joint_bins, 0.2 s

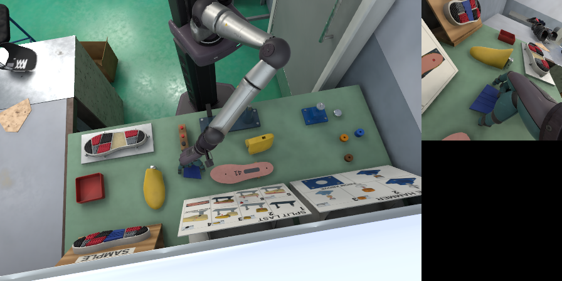R joints -7 77 -53 96 42 16 76, 456 -371 865, 27 -15 -95, -47 -88 0, 60, tips 15 -4 124, 15 98 126, 7 44 74, -10 40 66, -21 39 60. Torso joints 779. Base. Camera 779 -410 1999, -32 15 -93, 56 83 -6

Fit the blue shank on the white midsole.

128 128 128 128 128 128 128 115 128 135 128 128 121 128 128 128 128 128 128 128 128 128 128 128 128 128 128
